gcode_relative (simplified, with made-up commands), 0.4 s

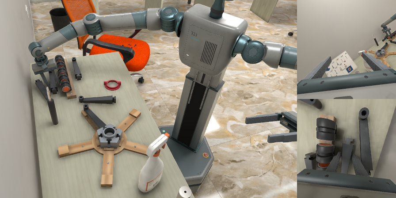R 537 -726 21, -15 10 -98, 81 -56 -18, 47. L 562 404 466, 68 -73 -7, -69 -60 -41, 128. Base. Camera 1264 358 1092, -64 -35 -68, -56 82 9

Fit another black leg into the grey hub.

T1 G91 G1 X-0.4 Y-0.2 Z0.0 A0.0 B0.0 C0.0 S7.0
